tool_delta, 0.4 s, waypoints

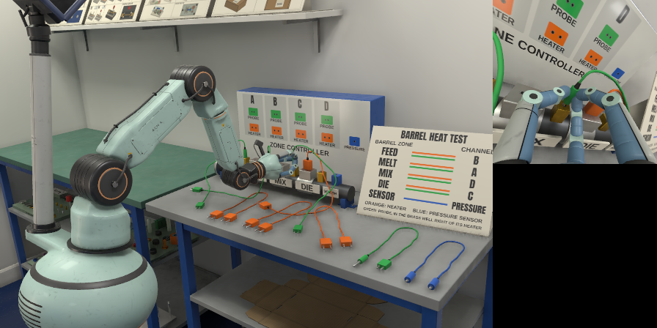R 131 513 1647, 79 1 61, 61 -2 -79, 5, tips 0 -16 146, 7 6 144, -3 6 143. Base. Camera 1443, -2 30 95, 100 7 0

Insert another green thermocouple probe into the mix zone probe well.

R480501500501499500517t500527483i474483477m524482476 B500500500
